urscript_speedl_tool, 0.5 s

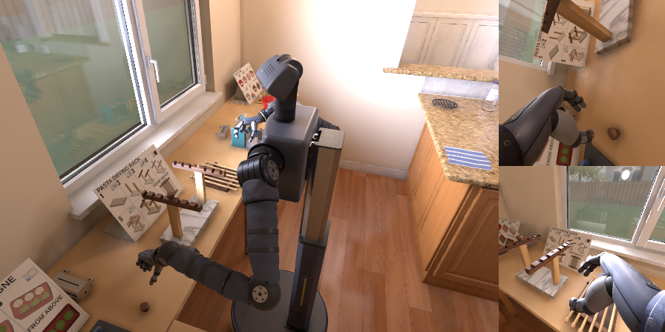R -25 737 1343, -29 79 -54, -96 -24 17, 53, tips 15 12 124, 24 81 125, 6 81 126, -10 40 66, -21 39 60. L -350 915 663, -37 91 -21, 48 -1 -87, 46, tips 15 -16 125, 24 -77 125, 6 -77 126, -10 -40 66, -21 -39 59. Base. Camera 1059, 0 56 83, 100 0 0

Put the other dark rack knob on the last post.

speedl(in_tool([0.000, 0.000, 0.000, 0.00, 0.00, 0.00]), a=5) # right
rq_move(113) # right
set_thumb([0.000, 0.000, 0.000]) # right
set_index([0.000, 0.000, 0.000]) # right
set_middle([0.000, 0.000, 0.000]) # right
set_ring([0.000, 0.000, 0.000]) # right
set_little([0.000, 0.000, 0.000]) # right
speedl(in_tool([0.013, 0.042, 0.144, -0.02, -0.08, -0.08]), a=5) # left
rq_move(132) # left
set_thumb([0.000, 0.000, 0.000]) # left
set_index([0.000, 0.000, 0.000]) # left
set_middle([0.000, 0.000, 0.000]) # left
set_ring([0.000, 0.000, 0.000]) # left
set_little([0.000, 0.000, 0.000]) # left
set_base([0.000, 0.000, 0.000])
